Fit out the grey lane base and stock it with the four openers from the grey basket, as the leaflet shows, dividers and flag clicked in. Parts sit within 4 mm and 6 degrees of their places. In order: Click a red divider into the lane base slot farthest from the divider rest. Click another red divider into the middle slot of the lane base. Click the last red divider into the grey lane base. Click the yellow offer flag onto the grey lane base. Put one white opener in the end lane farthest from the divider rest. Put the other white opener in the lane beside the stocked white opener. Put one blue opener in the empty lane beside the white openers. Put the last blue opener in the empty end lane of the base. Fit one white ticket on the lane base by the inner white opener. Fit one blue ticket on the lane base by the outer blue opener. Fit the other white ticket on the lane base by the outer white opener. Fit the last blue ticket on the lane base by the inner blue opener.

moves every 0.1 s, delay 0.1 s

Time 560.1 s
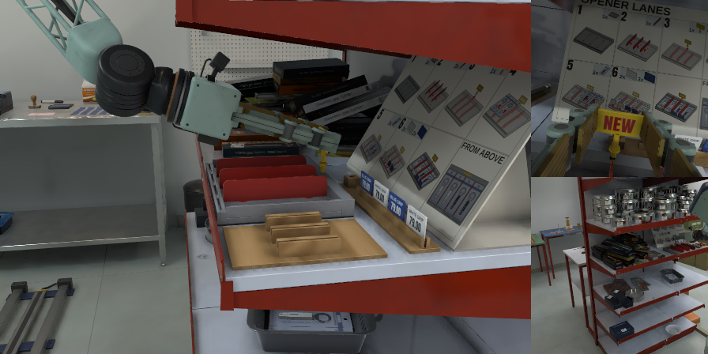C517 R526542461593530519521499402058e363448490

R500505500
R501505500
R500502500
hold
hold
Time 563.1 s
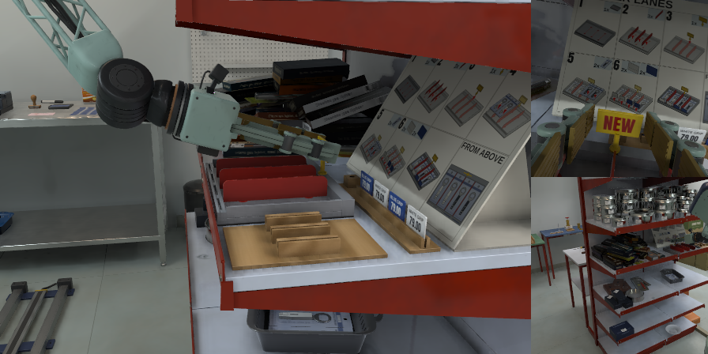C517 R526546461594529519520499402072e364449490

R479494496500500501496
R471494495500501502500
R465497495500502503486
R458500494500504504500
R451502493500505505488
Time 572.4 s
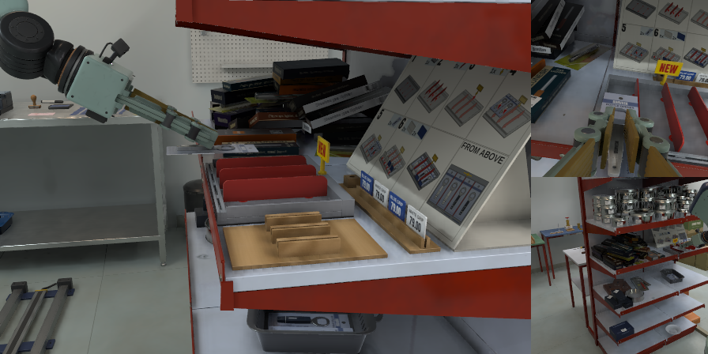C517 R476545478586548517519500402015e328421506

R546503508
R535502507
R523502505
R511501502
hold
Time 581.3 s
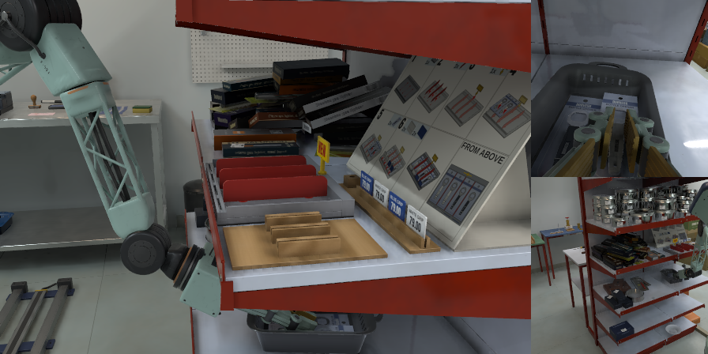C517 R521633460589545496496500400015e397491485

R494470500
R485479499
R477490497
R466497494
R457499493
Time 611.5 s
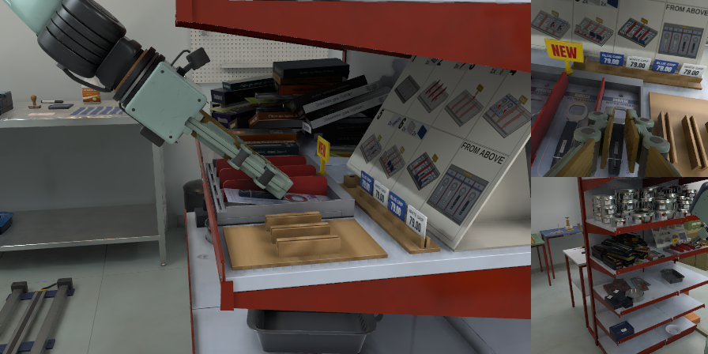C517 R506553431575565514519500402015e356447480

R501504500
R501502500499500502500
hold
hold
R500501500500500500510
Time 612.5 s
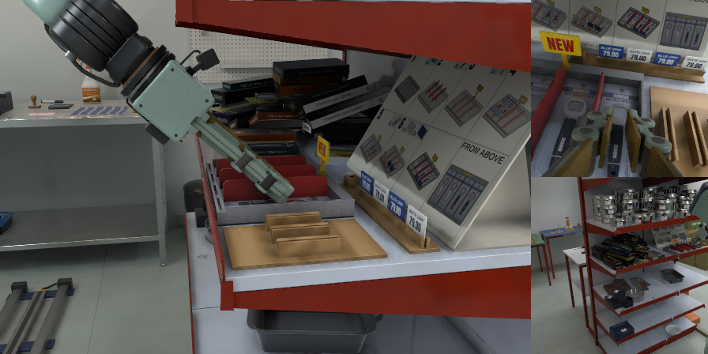C517 R506554431572568513518500402018e357447481

R501478499503500488505
R504482491504500490500
R509490483506500492511
R513497476508500494500
R515499472509500495509
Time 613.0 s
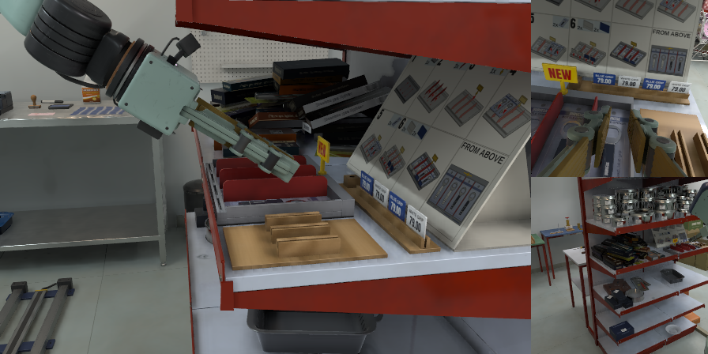C517 R508545428582554516517503402030e354447478

R519499465511500494500
R524500458513501493511
R526501453514501492500
R527500456513501492508
R534503464511502492500
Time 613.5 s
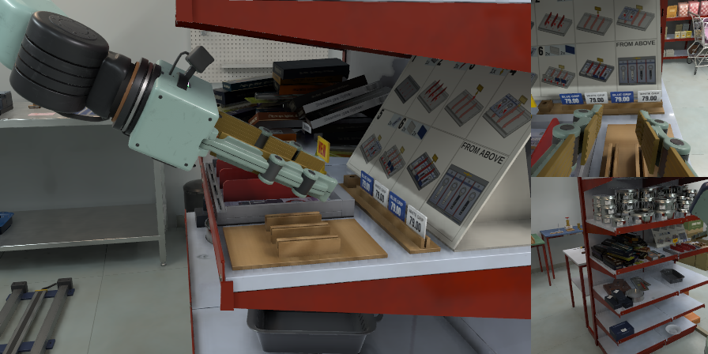C517 R520544408586544526518522404049e363468459

R541505477510502492500
R546509492
R544509504502502495500
R535506510
R524505507
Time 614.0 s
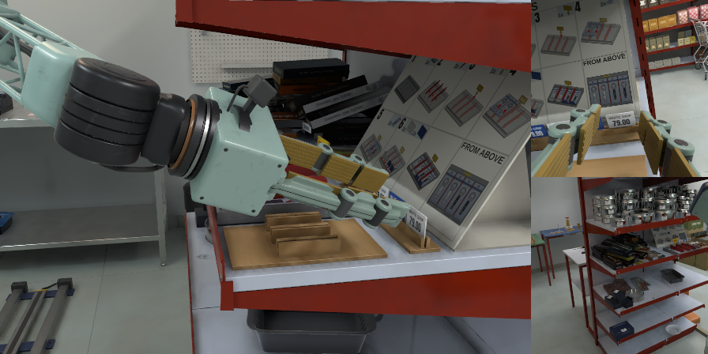C517 R541547398588535532519534408056e377498447

R512502504
R505501501
hold
hold
R507504502
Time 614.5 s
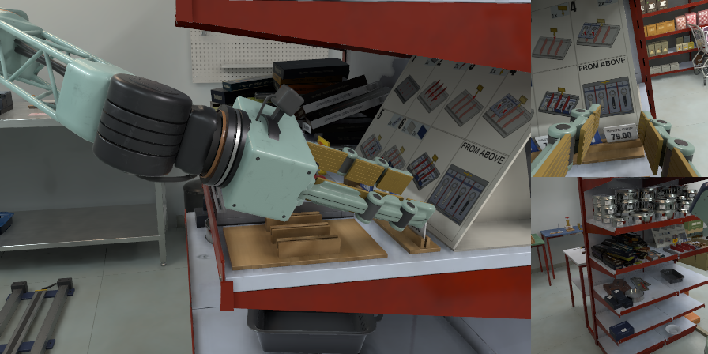C517 R547548400590533530519534408056e381502449

R513508503
R512510502
R505507500
R501504499
R500504499
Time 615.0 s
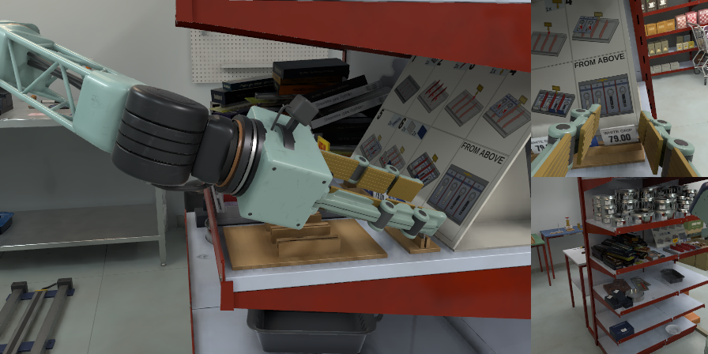C517 R551551401589533530519534408056e384508449

R500502498
R501500497
R501499497497500499500
R500499497492500498500
R500500499488500498500
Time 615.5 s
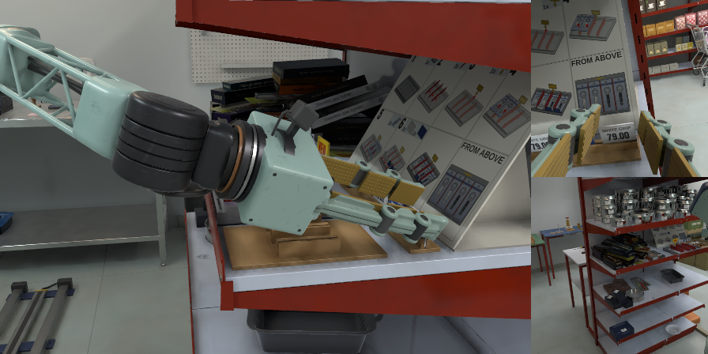C517 R552552400590533529519532407056e384509448

R500501502485500498500
R500501503483501497500
R499501503484501498500
R499501503489501499500
R500501502495501500500
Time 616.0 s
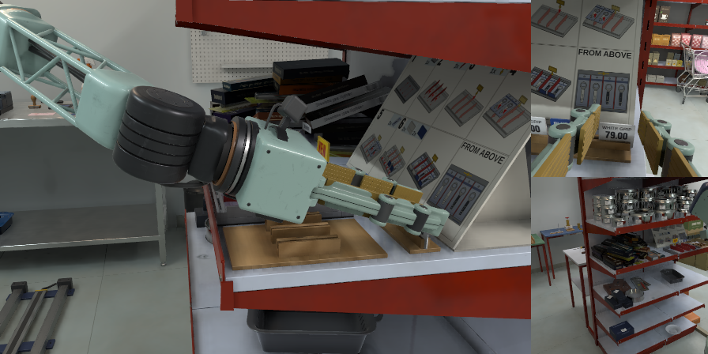C517 R551552401592533521520504402056e382498453

R500500501498500501500
hold
hold
R500500500501500500460
R500501500500500500460
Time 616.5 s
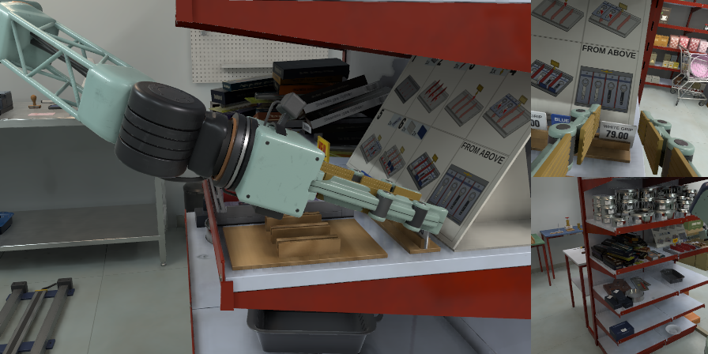C517 R551553401592534518520499402056e382496455

R500501499500500500460
R500500500500500500460
R500500500500500500490
R500500500500500500490
R500500500500500500490
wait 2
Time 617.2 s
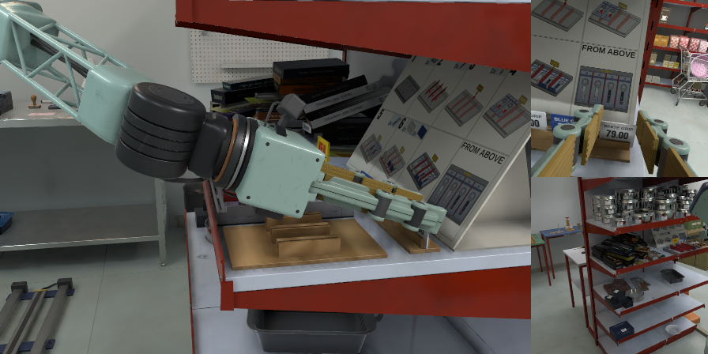C517 R551553401592534519520500402048e382496455

hold
hold
R500491500
R499481500
R495473501
R489473502
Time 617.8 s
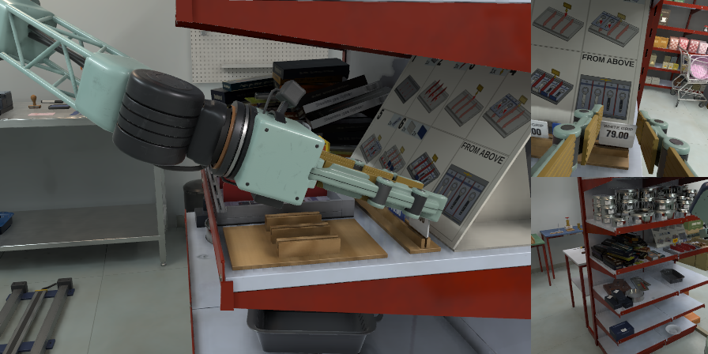C517 R551547401592534519520500402048e381495455

R478480504500500501500
R467490505
R461496505
R458499505
R455500510
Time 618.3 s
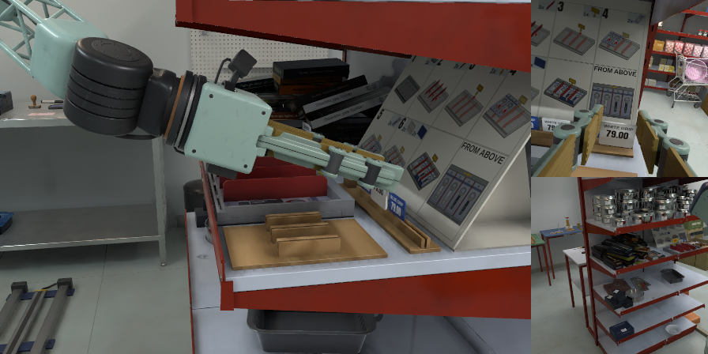C517 R535540403593533517518499402048e371476459

R454499518
R458499529
R464500537
R467500541
R468500542
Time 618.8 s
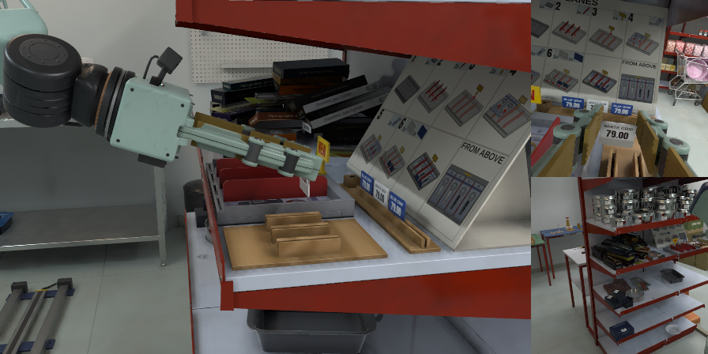C517 R512539416593533516517499402048e356455467

R468499543
R469499543501498502500
R469499543
R469500542
R468500542
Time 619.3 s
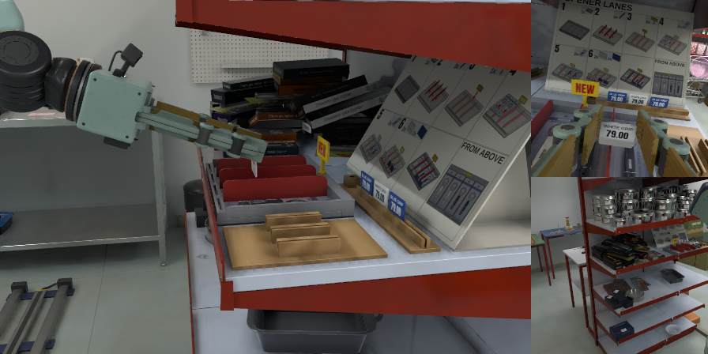C517 R493539439593533515517499401048e344438481

R469500542
R472500538
R477502532
R484509523
R490516515
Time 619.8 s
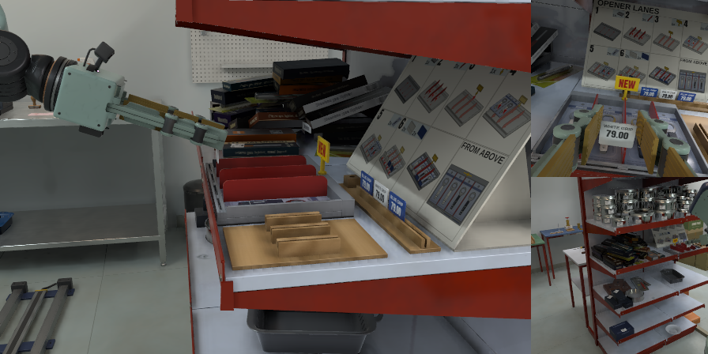C517 R478540458593534516517499401048e333427493

R497519507
R499517502500499500500
R501511500
hold
hold
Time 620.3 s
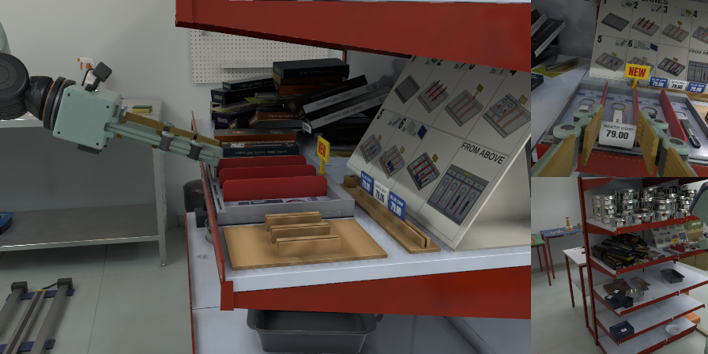C517 R476548461592534517519500402048e335429492

hold
R500501500
R500502500
R500504500
R500505500
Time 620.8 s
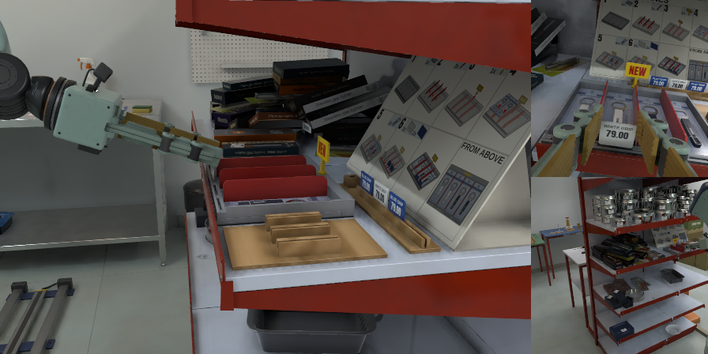C517 R476548461592534517518500402048e336429492

R499506500
R499506500
R499506500
R499504500
R499502500
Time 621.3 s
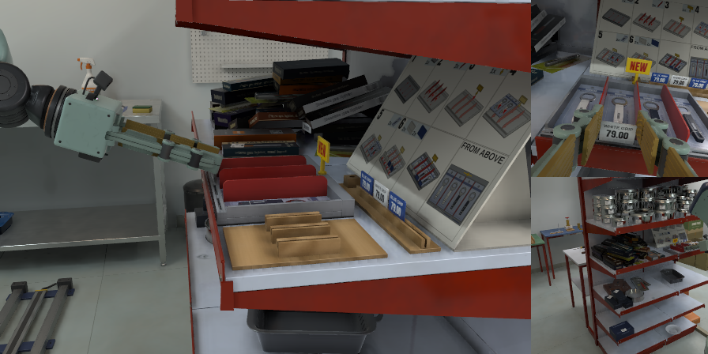C517 R476551461592534517519500402048e337431490

hold
hold
hold
R499500500500500500510
R499500500500500500507
hold
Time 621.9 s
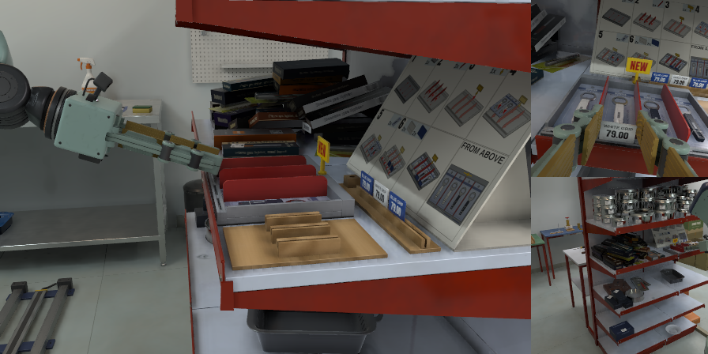C517 R476551461593534517519500402048e338431490

hold
hold
hold
R500495500
R500487500
R503482497501500501500
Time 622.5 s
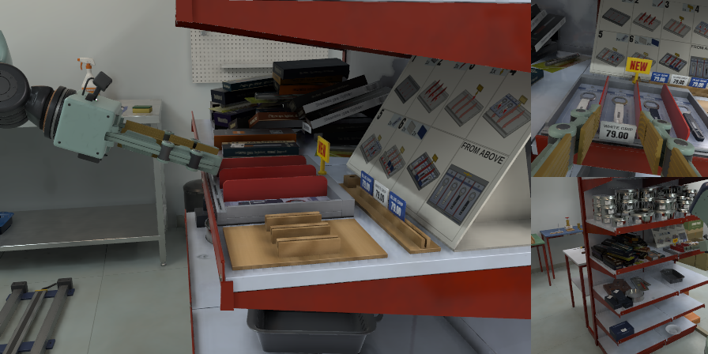C517 R476551461592534517519500402055e337431490

R509484491502500501500
R514491484503500501500
R517497480503500500500
R522498476504500500500
R527499471505500500500
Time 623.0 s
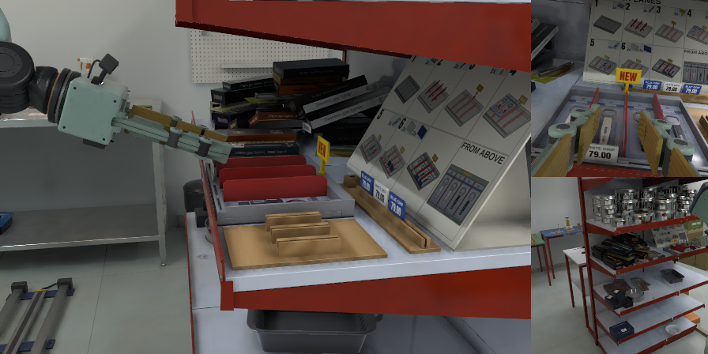C517 R481544455592535519519504402055e337431489

R531500466506500500500
R533500464507501500500
R535500463507501500500
R535499463507501500500
R534500462507502499500
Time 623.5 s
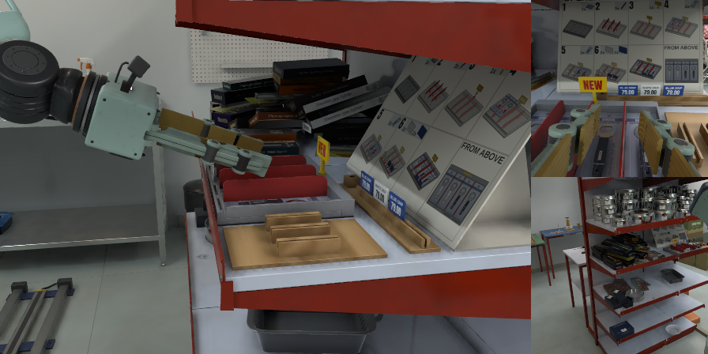C517 R498544437590535525520516403055e348444476

R534499463507502499500
R535500464506502499500
R536500465506502499500
R539501471506502498500
R544504481505502498500
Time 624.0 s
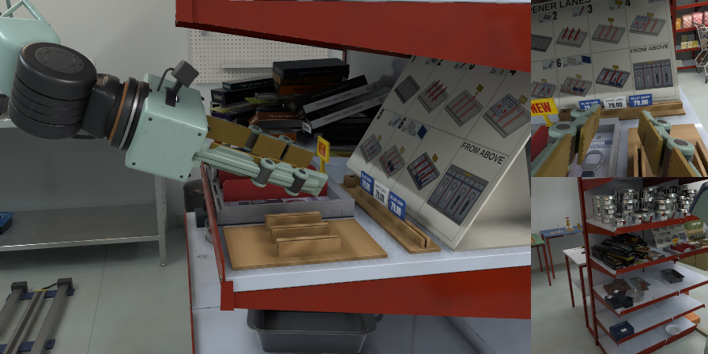C517 R518544417589536530520530407055e361465461

R546506494503503497500
R544507505
R537506510
R527505508
R515502505
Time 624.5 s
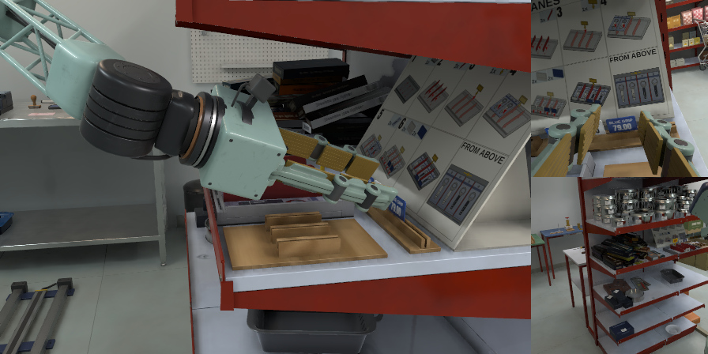C517 R540548414588534532519534408055e376485457

hold
hold
hold
hold
R507504501
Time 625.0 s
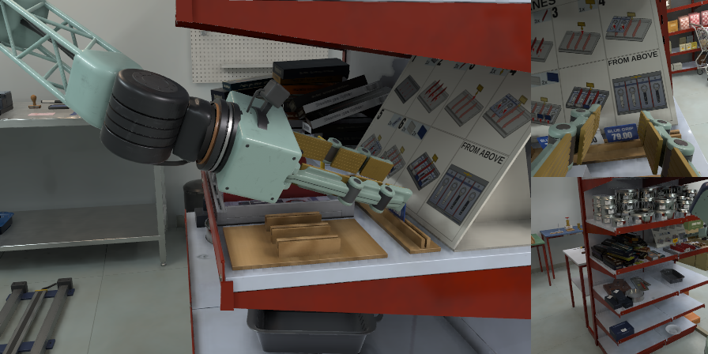C517 R544548415590532530518534408055e378486458

R513508502
R512510501
R505506500
R501503500
R501504500
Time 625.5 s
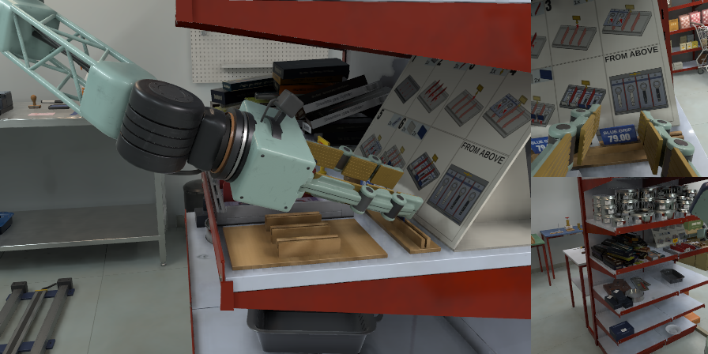C517 R548551415590532530519534408055e381491458

R500502498
R500501496
R501500495496500500500
R501499496492500499500
R500499499488500498500
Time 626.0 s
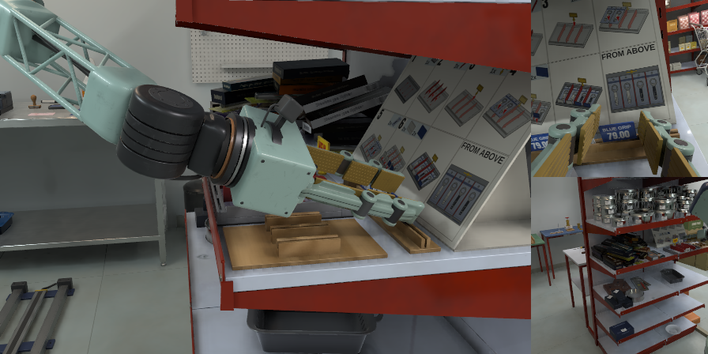C517 R549553414590533529519532407055e381492457

R499501501485500497500
R500501503483500497500
R500501503484501497500
R500501503490501499500
R499501501495501500500
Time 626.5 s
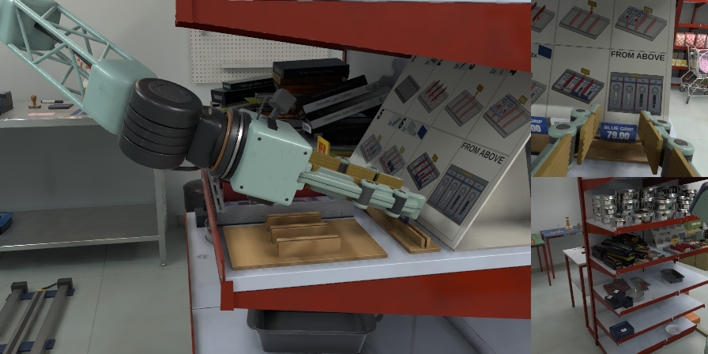C517 R549552414592534522520507402055e380485462

R499499500
hold
hold
R500500500500500500460
R500500500500500500460
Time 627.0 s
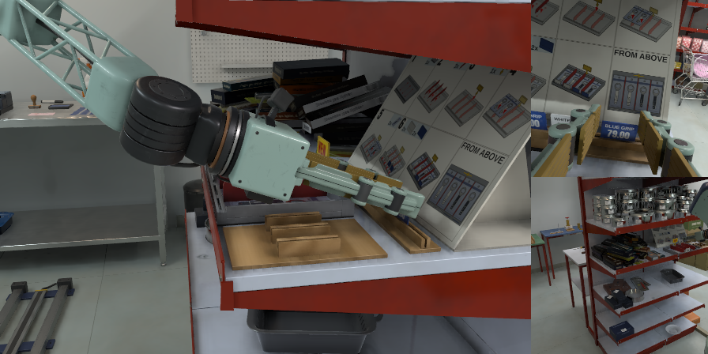C517 R548553415592534518519500402055e380483463

R500500500500500500460
R500500500500500500460
R500500500500500500490
R500500500500500500490
R500500500500500500490
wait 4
R500491500
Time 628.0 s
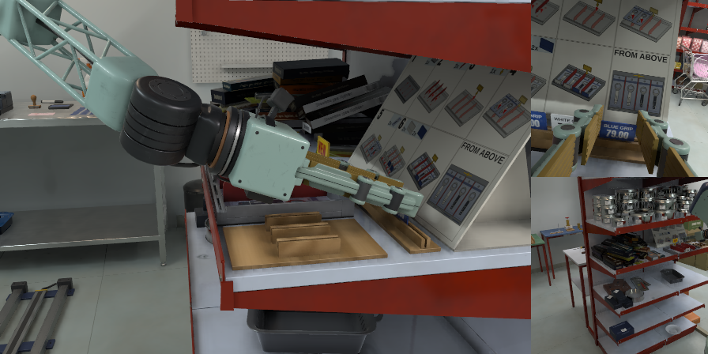C517 R548553415592534518519500402048e380483463

R499480500
R495473501
R489474502
R478482504
R467490505
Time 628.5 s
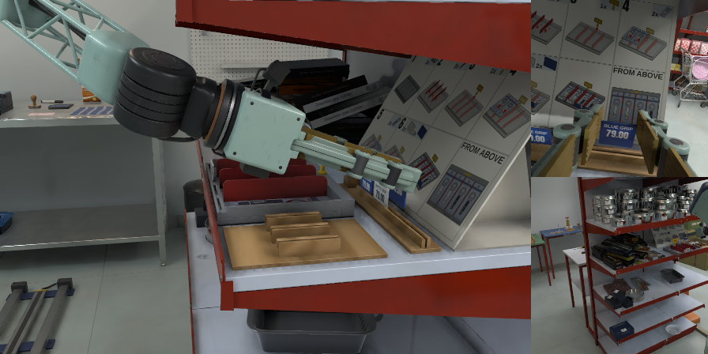C517 R546543415592534518519500402048e376477465

R461495504
R457498504501498502500
R453500506
R450500507
R449499510500498502500
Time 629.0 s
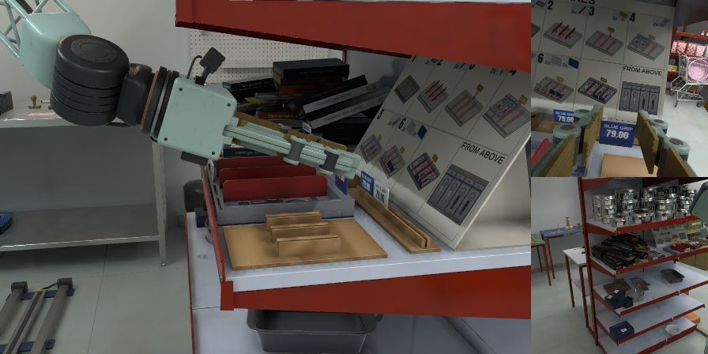C517 R524540417593533516518499402048e362459468

R450500512
R450500513
R451500514
R455500513501498502500
R462501511
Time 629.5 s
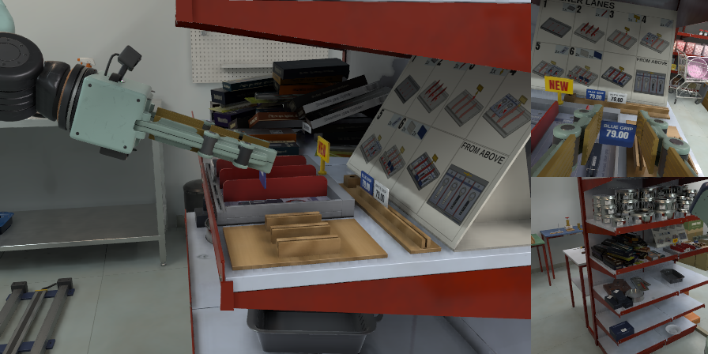C517 R496539423593533516517499401048e345443473

R473509508500498502500
R483517504
R493520502
R498518501
R500510500
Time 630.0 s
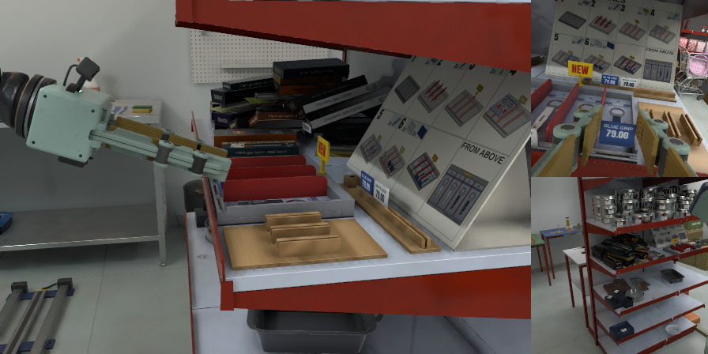C517 R482545427593534517518499402048e339439474

R500503500
hold
hold
R501502500
R501503500
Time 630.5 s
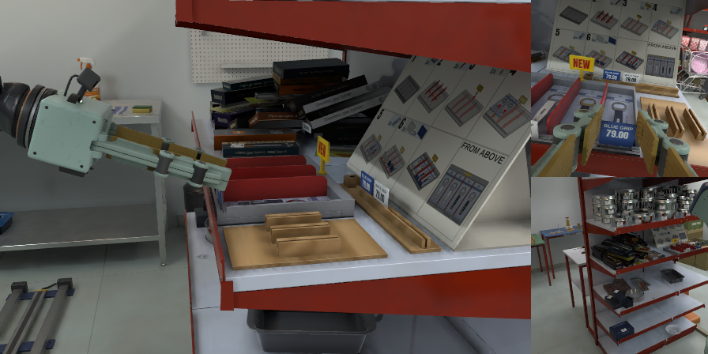C517 R482547427592534517518499402048e340440473

R500505500
R499505500
R499506500
R499506500
R499505500
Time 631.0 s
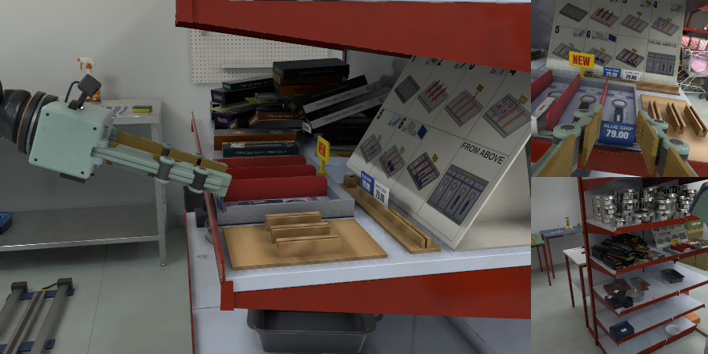C517 R482550427592534517518499402048e341441472

R500504500
hold
hold
R499500500500500500510
R499500500500500500507
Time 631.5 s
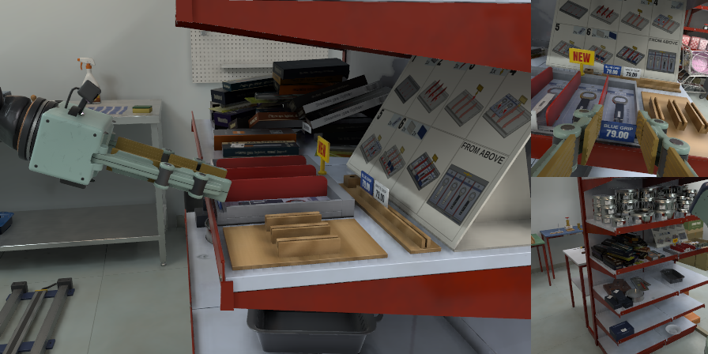C517 R482552427592534517518500402048e341442471

hold
R500500500
R500499500
R500491500
R502482500
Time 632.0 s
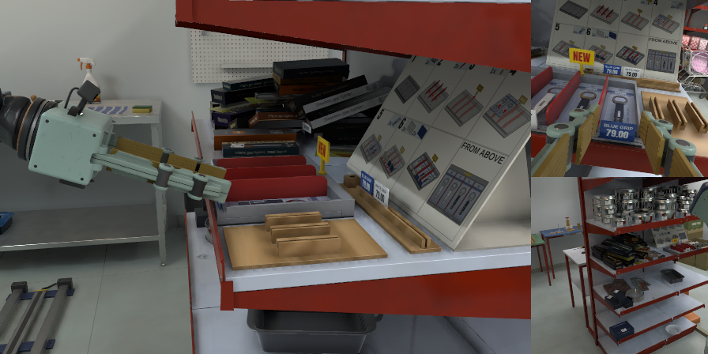C517 R482552427592534517518500402058e341442472

R509482499502500501500
R519488498505500501500
R526495497507500501500
R530497497508500501500
R539498496509500501500
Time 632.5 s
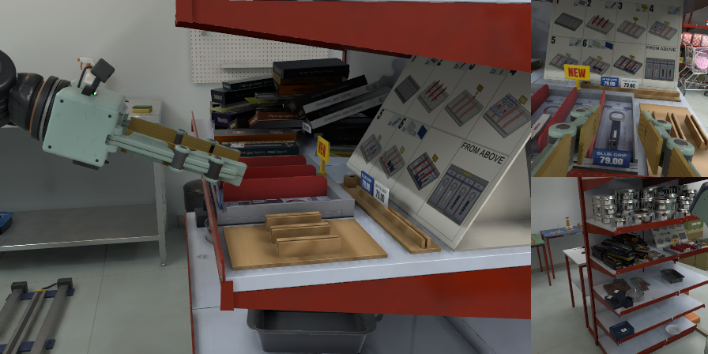C517 R489544426592535520519506402055e343443472

R547500495511500501500
R552501495512501501500
R552500496512501500500
R552501500510501499500
R552505504507501499500
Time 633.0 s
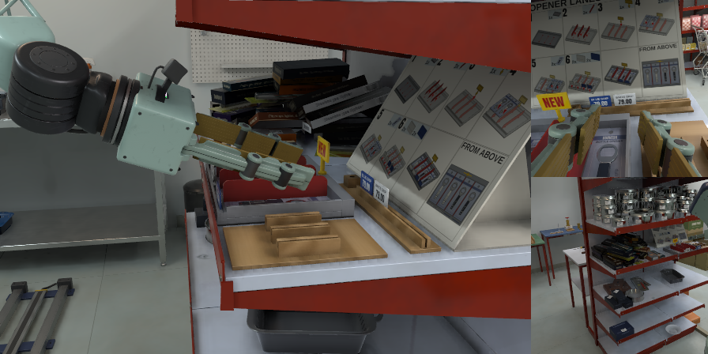C517 R514544424589535529519528406055e359458466

R549507508504502498500
R544508510
R532506510
R521504507
R510501503
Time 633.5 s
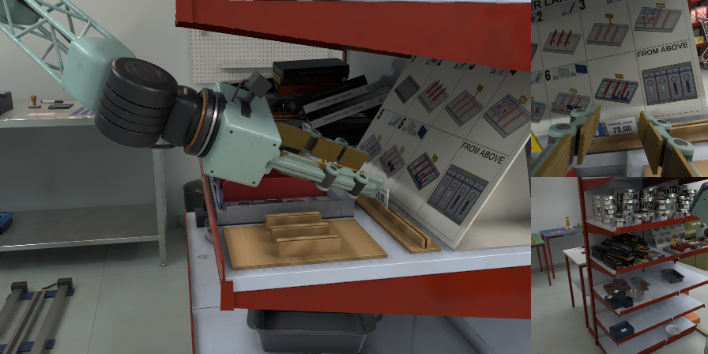C517 R539548428588534531519535408055e375475465

hold
hold
hold
R507504501
R513507502
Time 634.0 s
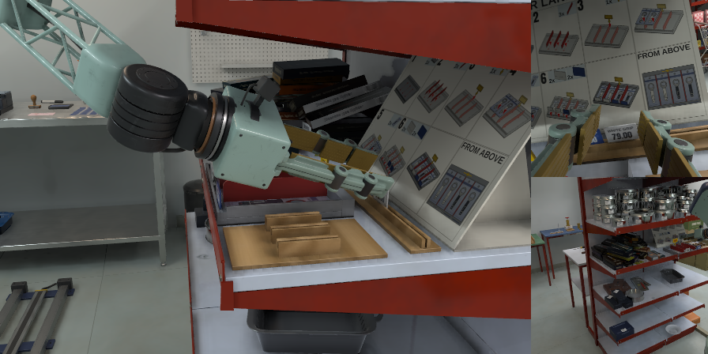C517 R541548429590533530518534408055e376476466

R511510502
R504507500
R501505500
R501504500
R501502498
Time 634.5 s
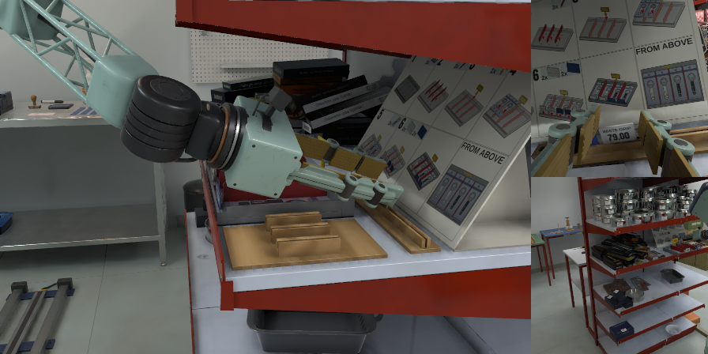C517 R545552429590533530518534408055e379480466

R500500495499500500500
R501499495496500499500
R501498496492500498500
R500500499488500498500
R499501501485500497500
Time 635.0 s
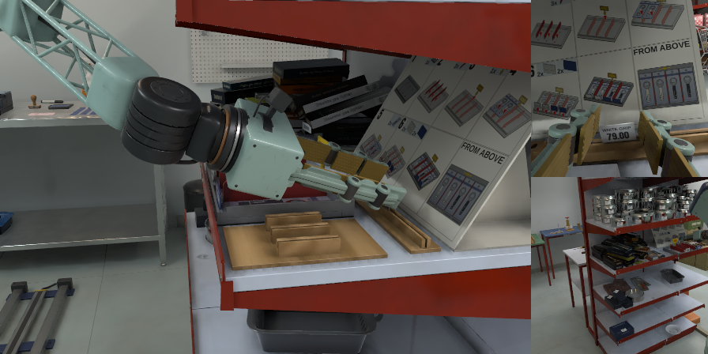C517 R546552428590533528519528406055e379480466

R499501503484501497500
R500502503484501498500
R500501502489500499500
R499500501495500500500
hold
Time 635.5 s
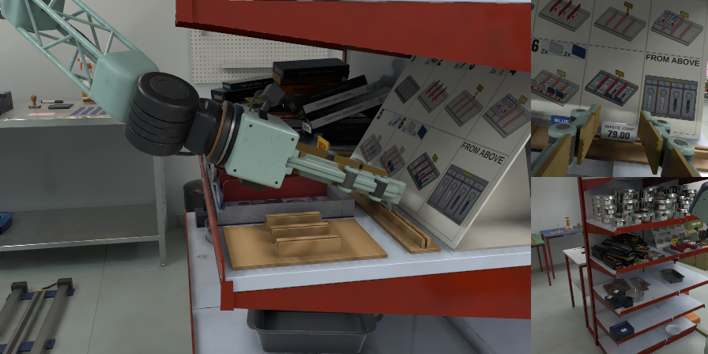C517 R546553429592534519520501402055e378475471

R500500501
hold
R500500500500500500460
R500500500500500500460
R500500500500500500460
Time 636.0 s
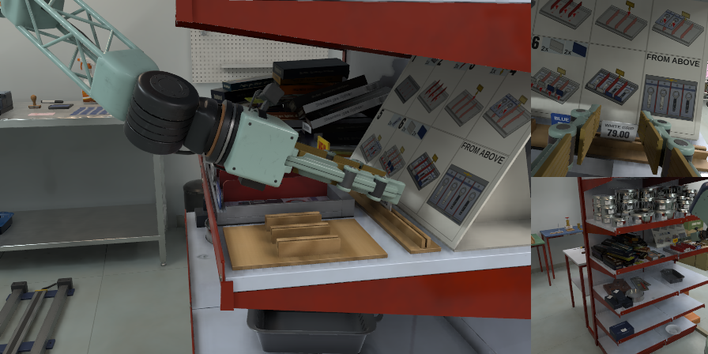C517 R545553429592535519520500402055e378474471

R500500500500500500460
R500500500500500500490
R500500500500500500490
R500500500500500500490
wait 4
R500490500
R500480501
